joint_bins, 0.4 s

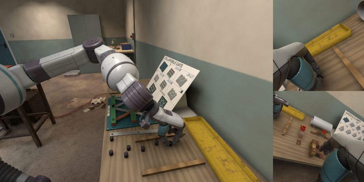R joints 139 58 -76 130 75 -93 71, 629 -171 172, 0 0 -100, 100 0 0, 119, tips 21 -14 152, 30 130 154, 6 130 155. L joints -32 142 62 97 62 -67 87, 895 184 15, 7 2 -100, -94 -33 -7, 2, tips 22 -42 153, 24 -72 155, 9 -56 78. Torso joints 269. Camera 826 -196 424, -16 89 -43, 99 17 -2

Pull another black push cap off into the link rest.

128 128 128 128 128 128 128 255 128 128 128 128 128 128 128 128 128 129 128 128 128 128 128 128 8 126 139 131 126 117 131 128 128 128 128
